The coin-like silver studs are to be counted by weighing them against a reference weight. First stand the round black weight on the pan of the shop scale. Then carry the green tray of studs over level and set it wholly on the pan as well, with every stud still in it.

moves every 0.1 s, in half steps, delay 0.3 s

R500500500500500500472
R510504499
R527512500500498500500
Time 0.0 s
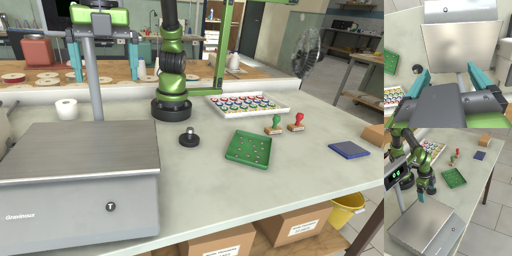C530 R457539363500600500406500467094e478476438

R549524503503496500500
R572534510504494502500
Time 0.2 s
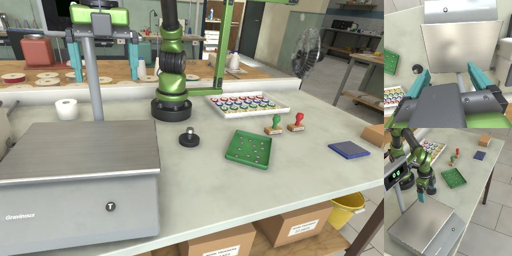C530 R457539363500600500406500467092e478476438

R583544524506490503500
R583548540506486503500
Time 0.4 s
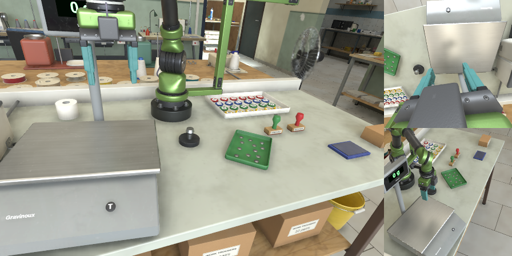C530 R461540363500600500406500466066e479476438

R576550555508482503500
R568550565511478506500
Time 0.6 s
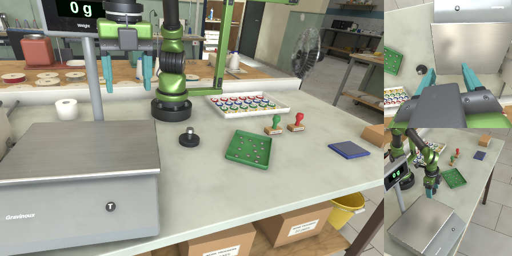C530 R470545365499600502407500463066e480475439

R564552572510478505500
R560552573508478503500
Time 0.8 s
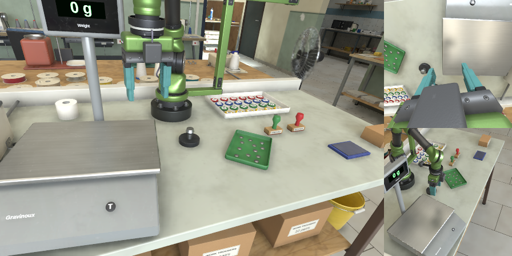C530 R481552372497600506410500456066e483474444

R557552576508476503500
R554554576508474506500
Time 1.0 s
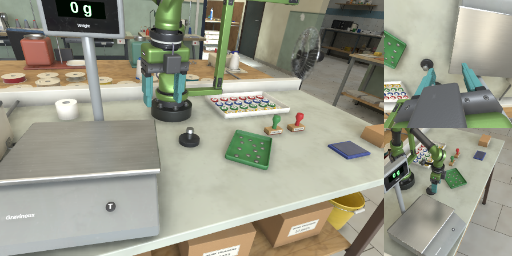C530 R486556377494599508413499450066e484474445

R550554574510472507500
R543550570510472507500
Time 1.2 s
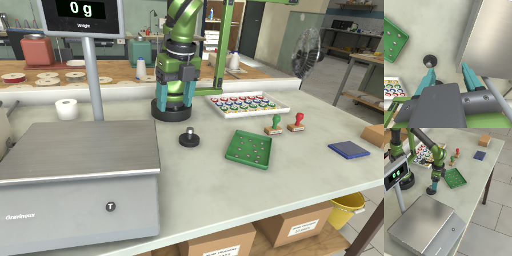C530 R494563388492599511419500441066e486473450

R535544558508478506500
R528540545504482504500
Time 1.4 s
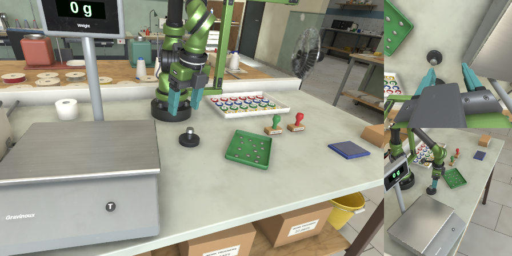C530 R498568394488599513424499435066e486472451

R519532532503488503500
R509524522504494502500
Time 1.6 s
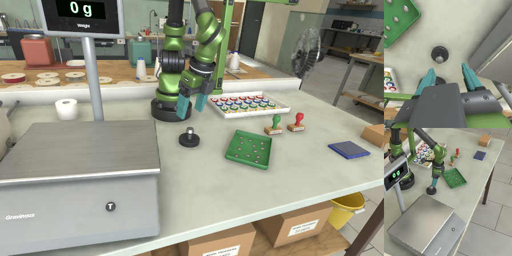C530 R503573401484598515431500427066e488472452

R504514510503496500500
hold
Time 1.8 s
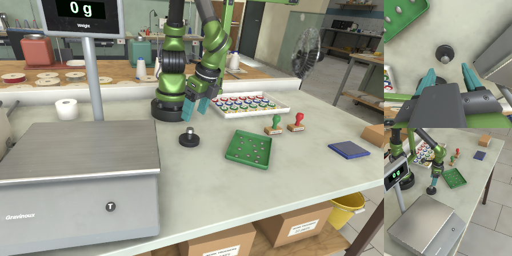C530 R505578406481597515436499423066e488473451

R500500500
hold
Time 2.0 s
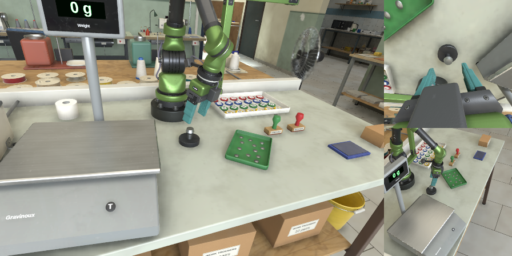C530 R506580408481597516437500422066e489473450

hold
R496520501
R493540504
R488556508
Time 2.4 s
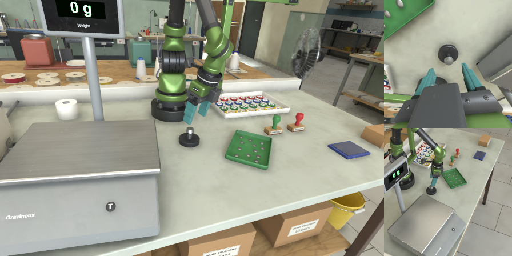C530 R506580408481597516438500422066e489473450

R487562509
R490552507
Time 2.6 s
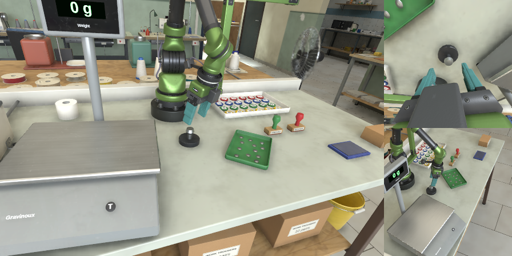C530 R506582408481597516438500422066e489473449

R493532504
R497514503
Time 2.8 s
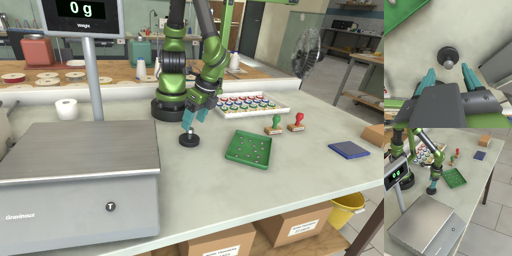C530 R505588409481597516438500422066e490474444

R499504501
hold
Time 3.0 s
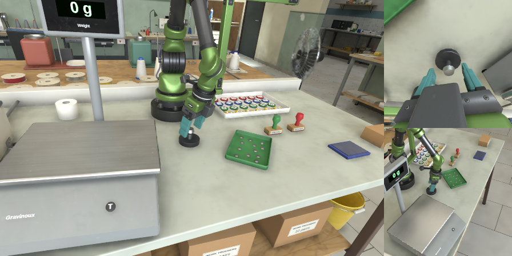C530 R503594410481597516438500422066e491475440

R500500500
R500500500500500500460
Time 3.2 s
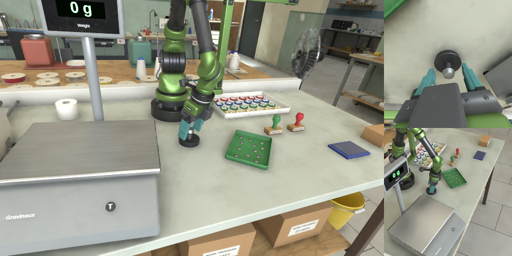C530 R503596410481597516438500422066e491476438

R500500500500500500460
R500500500500500500460
R500500500500500500460
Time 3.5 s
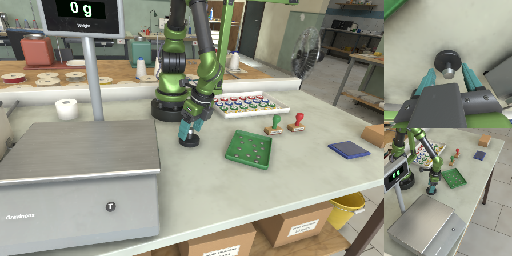C530 R503596410481597516438500422066e491476438

R500500500500500500460
R500500500500500500470
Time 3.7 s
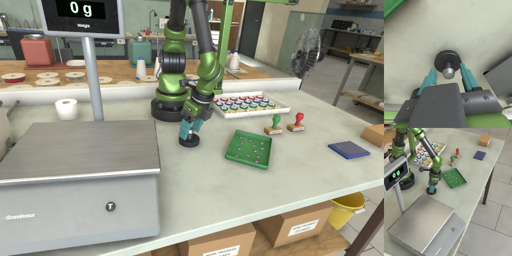C530 R503596410481597516438500422051e491476438

R500496500
R500480500
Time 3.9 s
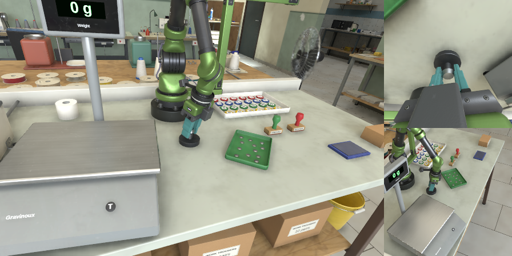C530 R503596410481597516438500422030e491476438

R501462499
R501452499
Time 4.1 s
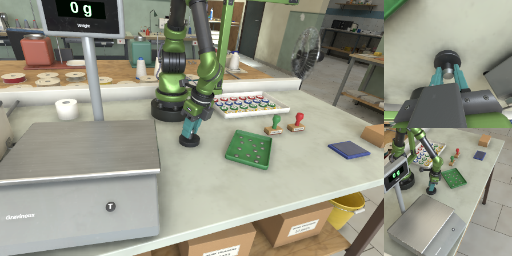C530 R503596410481597516438500422029e491476438

R500452500
R501468499
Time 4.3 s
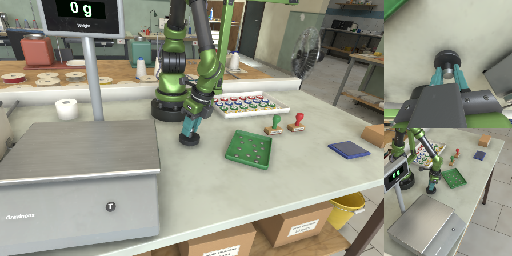C530 R503593410481597516438500422029e491475440

hold
hold
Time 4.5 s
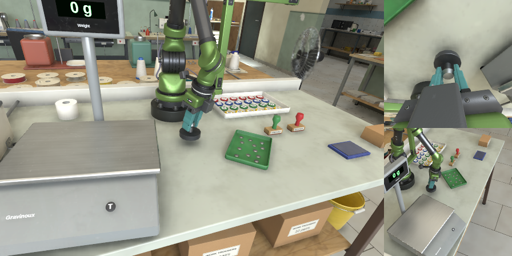C530 R503587410481597516438500422029e489473447

hold
R495486486
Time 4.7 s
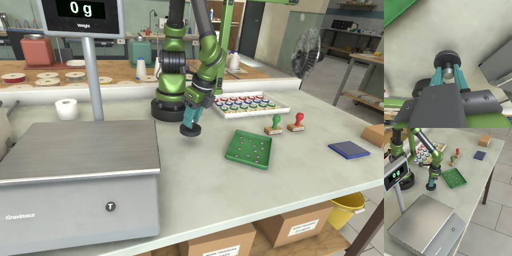C530 R503586410481597516438500422029e489473448

R491470470
R485452451
R478438436
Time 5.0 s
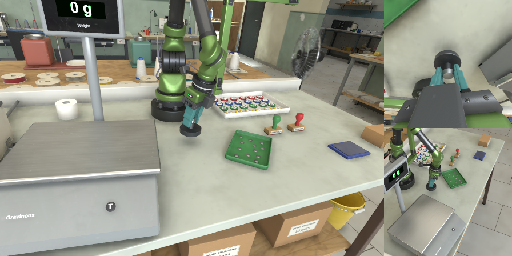C530 R503586410481597516438500422029e489473448

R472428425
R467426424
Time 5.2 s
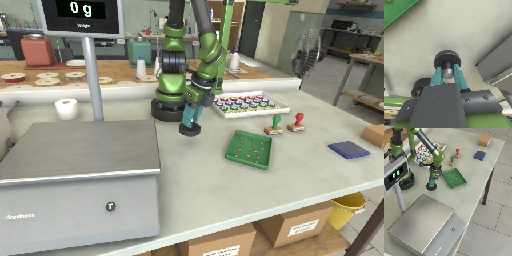C530 R502583407481597516438500422029e489473448

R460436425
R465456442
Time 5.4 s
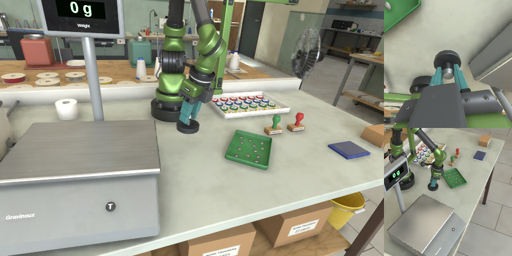C530 R500576400481597516438500422029e488473448

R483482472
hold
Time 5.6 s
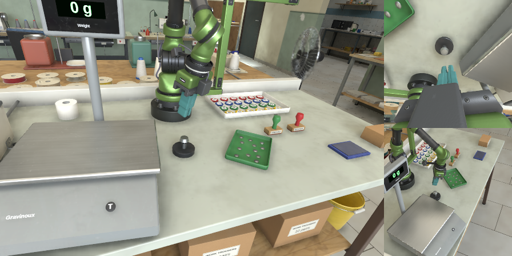C530 R495566389481597516438500422000e487474445

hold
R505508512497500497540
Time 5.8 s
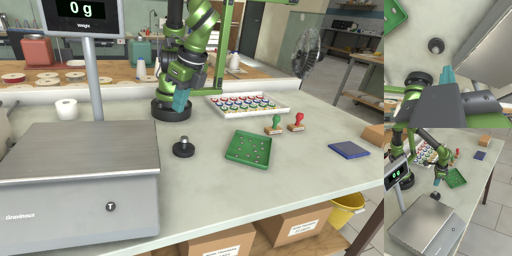C530 R492563384481597516438501422000e487474444

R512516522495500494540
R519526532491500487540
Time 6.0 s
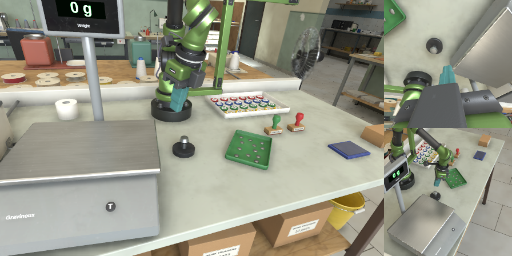C530 R492562384481597516438500422000e487474443

R524534538485502481540
R520540533482502478540
